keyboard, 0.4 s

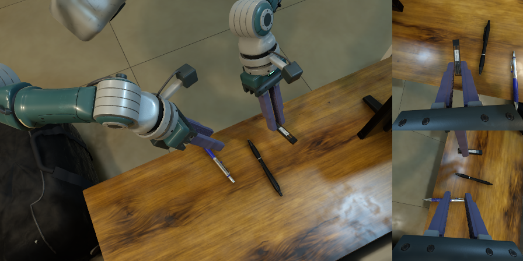R 6 573 269, 56 82 14, 51 -21 -83, 27. L 138 617 326, 29 88 -37, -77 -2 -64, 13. Camera 671, -4 89 45, 100 4 0

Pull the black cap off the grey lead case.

R> d1 f3 L> a15 r3 s4 k2 e24 j4 x3
